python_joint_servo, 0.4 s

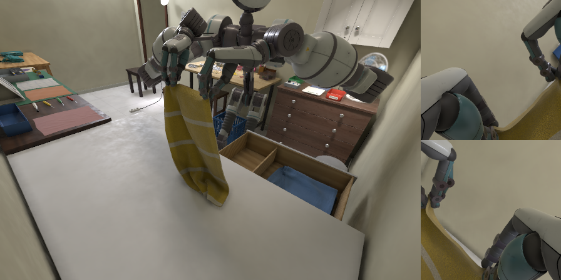R joints 88 25 -47 120 23 -100 52, 745 -14 536, 35 3 -94, 93 6 35, 0, tips 20 44 154, 30 63 155, 5 60 154. L joints 98 57 -58 108 77 -44 8, 798 155 548, 36 -31 -88, -65 59 -48, 0, tips 17 -44 155, 26 -63 154, 6 -61 155. Torso joints 450. Base. Camera 1265 421 736, -74 -38 -55, -49 87 5
right.servo_j([1.539, 0.444, -0.813, 2.092, 0.408, -1.751, 0.912])
right.gripper.move(0.000)
right.move_thumb(0.020, 0.044, 0.154)
right.move_index(0.030, 0.063, 0.155)
right.move_middle(0.005, 0.060, 0.154)
left.servo_j([1.705, 0.988, -1.013, 1.884, 1.348, -0.761, 0.134])
left.gripper.move(0.000)
left.move_thumb(0.017, -0.044, 0.155)
left.move_index(0.026, -0.063, 0.154)
left.move_middle(0.006, -0.061, 0.155)
torso.move(0.450)
base.move(0.000, 0.000, 0.000)

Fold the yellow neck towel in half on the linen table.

right.servo_j([1.581, 0.513, -0.741, 2.100, 0.485, -1.743, 0.863])
right.move_thumb(0.024, 0.074, 0.142)
right.move_index(0.029, 0.045, 0.147)
right.move_middle(0.007, 0.052, 0.150)
left.servo_j([1.793, 0.892, -1.013, 1.887, 1.239, -0.884, 0.303])
left.move_thumb(0.024, -0.078, 0.142)
left.move_index(0.029, -0.045, 0.147)
left.move_middle(0.007, -0.053, 0.150)
